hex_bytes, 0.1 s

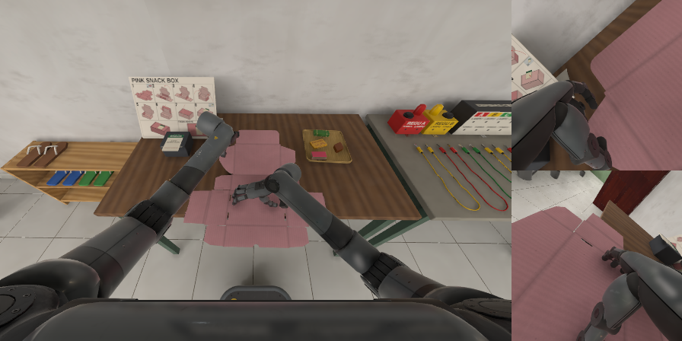R -4 647 339, -2 100 0, -99 -2 12, 96, tips 17 -37 106, 32 130 106, 6 131 107, -21 131 104. L -138 570 572, 0 99 -12, -1 -12 -99, 30, tips 17 -15 108, 27 -79 109, 6 -44 74, -13 -40 67. Base. Head 0 52. Camera 1426, 0 78 62, 100 0 0

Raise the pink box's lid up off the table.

80080080080080080000080080080080080080080080080080080080080281C7C9800800800DA4800800800800800800800800800800800800800800800800800
